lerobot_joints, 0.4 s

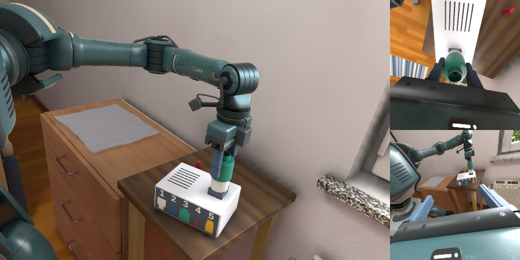R joints -4 41 32 122 -52 90 -47, 313 -248 1056, 12 98 -17, 99 -13 -5, 110. L joints 83 44 -79 91 -95 97 -161, 504 227 936, -1 1 -100, 47 88 0, 48. Torso joints 363. Base. Camera 497 -346 1312, -10 88 -46, 98 17 11
{"right_j1.pos": -4.2, "right_j2.pos": 40.9, "right_j3.pos": 31.8, "right_j4.pos": 122.3, "right_j5.pos": -52.2, "right_j6.pos": 90.5, "right_j7.pos": -46.9, "right_grip.pos": 100, "left_j1.pos": 82.9, "left_j2.pos": 43.8, "left_j3.pos": -79.0, "left_j4.pos": 91.2, "left_j5.pos": -94.9, "left_j6.pos": 96.7, "left_j7.pos": -161.2, "left_grip.pos": 43, "t1.pos": 363.1, "forward.pos": 0.0, "left.pos": 0.0, "turn_left.pos": 0.0}

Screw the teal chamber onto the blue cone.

{"right_j1.pos": -4.2, "right_j2.pos": 40.9, "right_j3.pos": 31.7, "right_j4.pos": 122.3, "right_j5.pos": -52.2, "right_j6.pos": 90.5, "right_j7.pos": -46.9, "right_grip.pos": 100, "left_j1.pos": 82.6, "left_j2.pos": 43.8, "left_j3.pos": -78.5, "left_j4.pos": 91.2, "left_j5.pos": -95.1, "left_j6.pos": 96.9, "left_j7.pos": -145.7, "left_grip.pos": 55, "t1.pos": 363.0, "forward.pos": 0.0, "left.pos": -0.2, "turn_left.pos": 0.0}
